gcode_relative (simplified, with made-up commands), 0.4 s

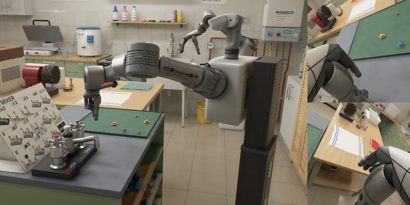R 445 -400 1238, 0 0 -100, 100 0 0, 104, tips 9 -10 133, 25 112 135, 7 113 135, -11 113 131. L 532 399 1020, -2 0 -100, -79 61 1, 17, tips 15 -27 134, 16 -74 136, 7 -47 80, -11 -43 72. Base. Camera -352 1360 1464, 49 -82 -28, -86 -52 2

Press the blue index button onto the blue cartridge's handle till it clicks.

T2 G91 G1 X0.9 Y-85.2 Z-33.4 A0.0 B-0.5 C-28.4 S17.6
